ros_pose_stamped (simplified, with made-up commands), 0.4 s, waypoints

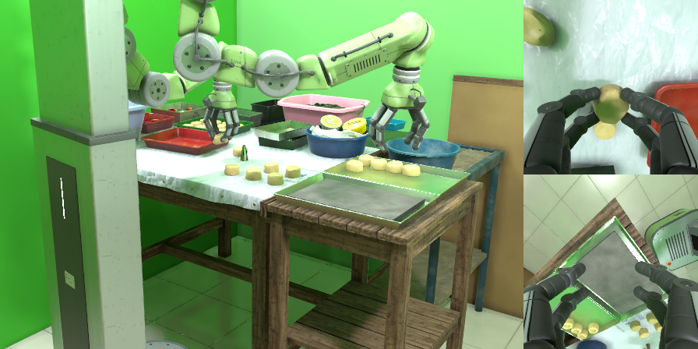R 440 -451 195, 6 12 -99, -88 47 0, 62, tips 18 -39 147, 18 39 146, -18 39 146, -18 -39 146. L 493 249 85, -1 4 -100, -21 98 4, 24, tips 18 20 147, 18 -21 147, -18 -21 147, -18 22 147. Base. Camera -756 -1250 530, 66 69 -28, 72 -69 1
right_pose: {position: {x: 0.4402, y: -0.4509, z: 0.1949}, orientation: {x: -0.515, y: 0.855, z: 0.035, w: 0.058}}
right_gripper: {position: 0.0618}
right_thumb: {thumb_x: 0.0184, thumb_y: -0.0390, thumb_z: 0.1465}
right_index: {index_x: 0.0184, index_y: 0.0388, index_z: 0.1463}
right_middle: {middle_x: -0.0184, middle_y: 0.0388, middle_z: 0.1463}
right_ring: {ring_x: -0.0184, ring_y: -0.0388, ring_z: 0.1463}
left_pose: {position: {x: 0.4926, y: 0.2494, z: 0.0846}, orientation: {x: 0.105, y: -0.994, z: -0.021, w: 0.001}}
left_gripper: {position: 0.0243}
left_thumb: {thumb_x: 0.0184, thumb_y: 0.0196, thumb_z: 0.1466}
left_index: {index_x: 0.0184, index_y: -0.0207, index_z: 0.1466}
left_middle: {middle_x: -0.0184, middle_y: -0.0209, middle_z: 0.1469}
left_ring: {ring_x: -0.0184, ring_y: 0.0218, ring_z: 0.1466}
base: {forward: 0.0000, left: 0.0000, turn_left: 0.000}

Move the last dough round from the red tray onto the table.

right_pose: {position: {x: 0.4401, y: -0.4509, z: 0.1949}, orientation: {x: -0.515, y: 0.854, z: 0.035, w: 0.059}}
right_gripper: {position: 0.0624}
right_thumb: {thumb_x: 0.0184, thumb_y: -0.0393, thumb_z: 0.1465}
right_index: {index_x: 0.0184, index_y: 0.0391, index_z: 0.1463}
right_middle: {middle_x: -0.0184, middle_y: 0.0391, middle_z: 0.1463}
right_ring: {ring_x: -0.0184, ring_y: -0.0391, ring_z: 0.1464}
left_pose: {position: {x: 0.5080, y: 0.1538, z: 0.0689}, orientation: {x: 0.088, y: -0.996, z: -0.001, w: 0.000}}
left_gripper: {position: 0.0230}
left_thumb: {thumb_x: 0.0184, thumb_y: 0.0196, thumb_z: 0.1461}
left_index: {index_x: 0.0184, index_y: -0.0204, index_z: 0.1462}
left_middle: {middle_x: -0.0184, middle_y: -0.0200, middle_z: 0.1467}
left_ring: {ring_x: -0.0184, ring_y: 0.0216, ring_z: 0.1461}
